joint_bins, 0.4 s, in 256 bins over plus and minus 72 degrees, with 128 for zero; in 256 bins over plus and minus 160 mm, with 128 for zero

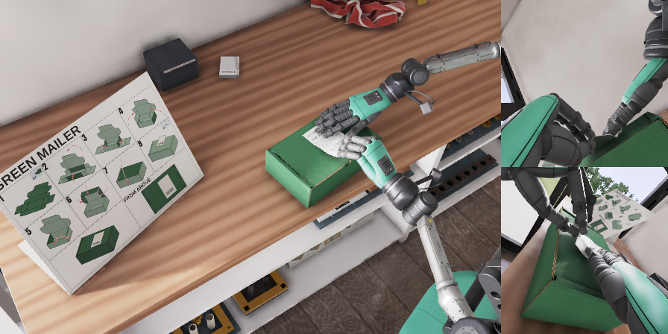R joints 69 28 -85 77 91 -27 -26, 564 36 883, 14 25 -96, 45 85 28, 31, tips 54 105 73, 26 146 93, 4 157 97, -18 147 94, -39 123 85. L joints 9 41 -43 112 -79 -41 108, 525 128 957, 89 -11 -43, -43 8 -90, 0, tips 16 -37 124, 22 -50 125, 4 -50 125, -12 -46 121, -27 -49 109. Torso joints 305. Base. Camera 161 910 1924, 41 -47 -78, -76 -64 -1

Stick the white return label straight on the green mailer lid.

128 128 128 128 128 128 128 43 129 127 130 128 127 130 129 125 131 128 127 129 128 128 128 128 128 128 128 128 128 128 8 128 133 129 128 123 128 129 124 129 128 126 128 128 125 128 128 128 128 128
